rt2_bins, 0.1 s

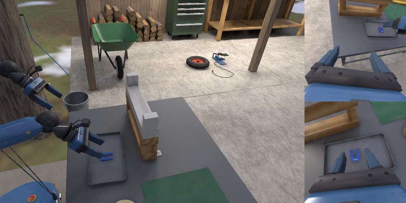R 539 -158 928, 70 -6 -71, -10 -99 -1, 58. L 365 129 988, 71 -31 -63, -34 -94 7, 94. Base. Camera 546 -767 1578, 25 77 -58, 96 -28 4

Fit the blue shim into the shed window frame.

0 128 129 127 128 128 128 98 128 128 128 128 128 128 0 128 128 128
